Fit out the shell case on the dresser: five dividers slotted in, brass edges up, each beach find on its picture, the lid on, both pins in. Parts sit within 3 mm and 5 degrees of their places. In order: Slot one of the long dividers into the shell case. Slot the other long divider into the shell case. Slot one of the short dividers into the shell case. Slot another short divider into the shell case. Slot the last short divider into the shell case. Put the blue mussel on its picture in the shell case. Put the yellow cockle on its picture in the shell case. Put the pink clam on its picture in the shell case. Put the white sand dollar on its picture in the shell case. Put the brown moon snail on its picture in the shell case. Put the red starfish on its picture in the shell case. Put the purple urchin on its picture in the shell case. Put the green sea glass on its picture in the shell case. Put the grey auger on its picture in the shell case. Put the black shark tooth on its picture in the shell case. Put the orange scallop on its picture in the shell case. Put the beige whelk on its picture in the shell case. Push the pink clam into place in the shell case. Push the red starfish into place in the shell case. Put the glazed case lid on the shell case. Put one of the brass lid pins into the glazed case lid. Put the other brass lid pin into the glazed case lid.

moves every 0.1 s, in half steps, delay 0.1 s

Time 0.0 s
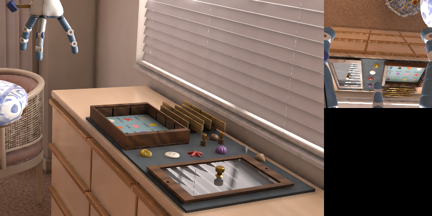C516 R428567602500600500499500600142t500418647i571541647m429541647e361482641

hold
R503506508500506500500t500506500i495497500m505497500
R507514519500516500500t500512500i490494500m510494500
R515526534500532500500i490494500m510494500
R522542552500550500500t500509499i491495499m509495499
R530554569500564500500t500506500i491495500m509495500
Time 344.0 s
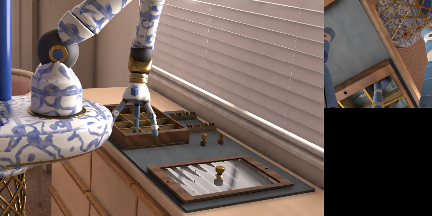C516 R488635642497593463416517552142t500418646i571541647m429541647e494508619

R496518505
R496506509
hold
R499498502
R500490500
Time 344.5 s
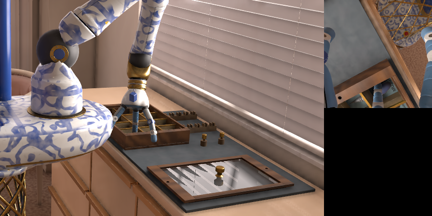C516 R487639643497593463416518552142t500418646i571541647m429541647e496512623

R501480498
R501466498
R500454500
R499456502
R499468502
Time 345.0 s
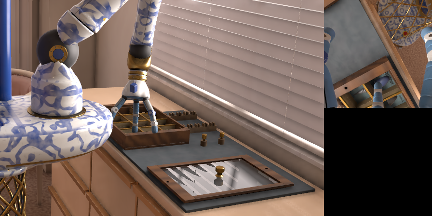C516 R487630643498593464416518552142t500418646i571541647m429541647e492506619

R502484501
hold
R500500500
hold
hold
hold
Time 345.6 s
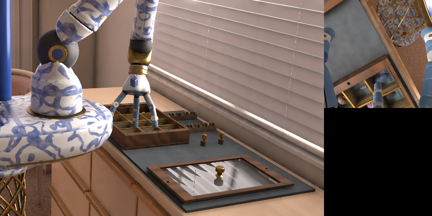C516 R487627643497593464416518552142t500418646i571541647m429541647e490504617

R503500521
R508500548
R513500577
R513504590
R510522569
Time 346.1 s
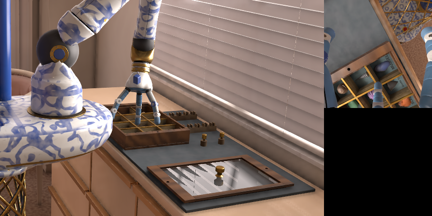C516 R489627655497593463416518552142t500418646i571541647m429541647e492507622

R505538536501500498500e523542535
R502540514
R500532504
R503516504
R506504507
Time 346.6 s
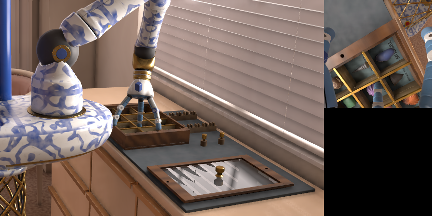C516 R490636663497593463416518552142t500418646i571541647m429541647e497517631

R505500509500500500500
R505500509
hold
R502496501
R500484500
